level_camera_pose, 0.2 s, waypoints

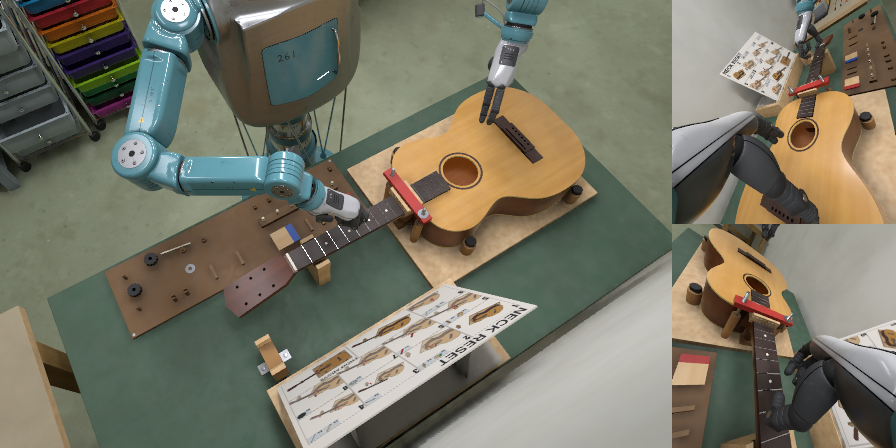R 13 935 469, -2 100 0, 99 2 -12, 17, tips 17 24 106, 17 69 108, 7 43 74. L 352 860 752, 0 100 0, 23 0 97, 96, tips 15 12 123, 21 -106 124, 4 -106 125. Base. Camera 1089, 0 89 45, 100 0 0
R503734367498600500599502488017t500500500i500500500m500500500 L588715438500600500523500597096t500500500i500500500m500500500 B500500500

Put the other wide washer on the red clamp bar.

R490736365498600501599502486017
